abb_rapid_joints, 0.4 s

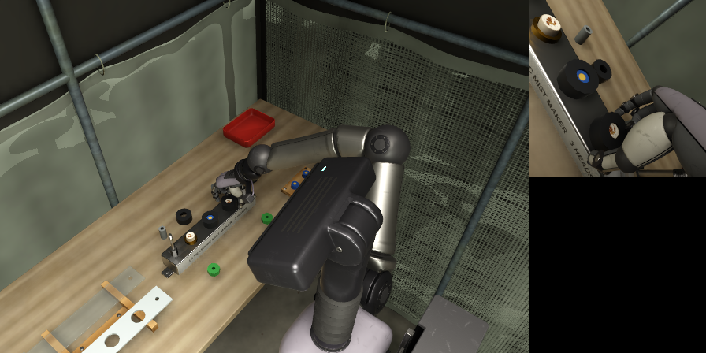R joints 166 42 5 114 -58 -27 13, 494 -231 60, -1 -1 -100, 96 26 -1, 36, tips 13 6 104, 12 72 105, 5 37 62, -8 33 55. Torso joints 647. Base. Camera -95 355 977, 44 -55 -71, -79 -62 -1
MoveAbsJ [165.8,41.7,4.9,113.8,-58.2,-26.6,13.4], vmax, fine, tool0;
g_MoveTo 35.6;
Set_thumb [12.6,6.3,104.2];
Set_index [12.5,72.2,105.5];
Set_middle [5.5,36.8,62.1];
Set_ring [-8.3,33.5,55.4];
Set_torso [647.4];
Set_base [0.0,0.0,0.0];

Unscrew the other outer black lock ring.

MoveAbsJ [163.2,-1.1,-6.1,117.3,-49.6,-19.6,73.4], vmax, fine, tool0;
g_MoveTo 35.7;
Set_thumb [12.8,5.4,104.5];
Set_index [12.4,72.0,105.5];
Set_middle [5.5,36.8,62.3];
Set_ring [-8.3,33.5,55.5];
Set_base [0.1,-0.1,0.0];
